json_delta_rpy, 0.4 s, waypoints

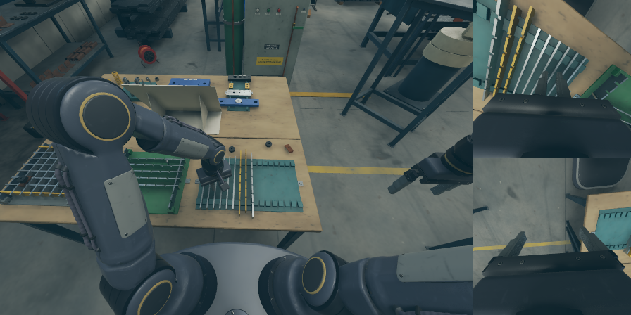R 294 -489 259, 0 0 -100, 0 100 0, 110. L 379 88 87, 0 0 -100, -41 91 0, 17. Base. Camera 46 1 722, 60 2 -80, 3 -100 0

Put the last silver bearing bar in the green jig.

{"right": {"position": {"x": 0.0, "y": -0.4, "z": -0.3}}, "left": {"position": {"x": -9.8, "y": -143.3, "z": -14.8}, "rotation": {"roll": -0.2, "pitch": 0.3, "yaw": -24.1}}, "base": {"forward": 0.1, "left": -0.1, "turn_left": 0.0}}
